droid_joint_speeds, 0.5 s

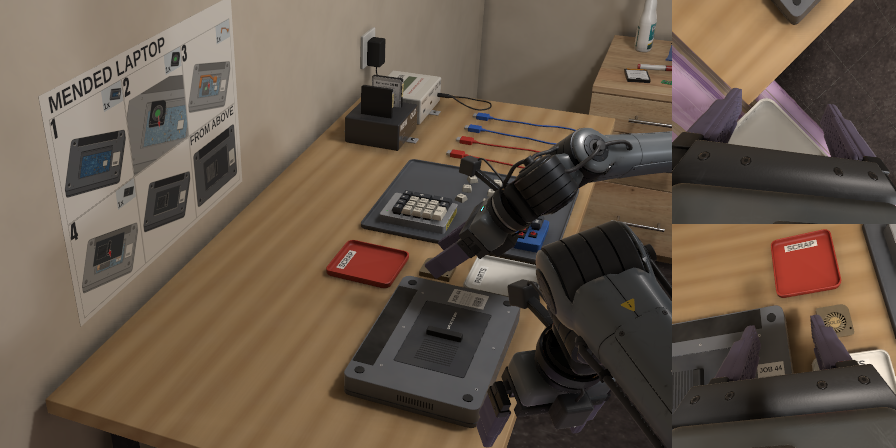R joints 31 32 -47 101 -28 -66 -100, 598 -147 80, 68 0 -73, 0 -100 0, 61. L joints 33 60 -37 129 -84 -21 -92, 390 231 131, 23 -27 -93, -81 -59 -3, 94. Torso joints 410. Camera 312 979 797, 33 -80 -50, -92 -38 0

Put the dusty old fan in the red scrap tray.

[-0.02, 0.21, 0.07, -0.17, 0.01, 0.36, -0.06, 0.35, 0.00, 0.00, 0.00, 0.00, 0.00, 0.00, 0.00, 0.00, 0.000]
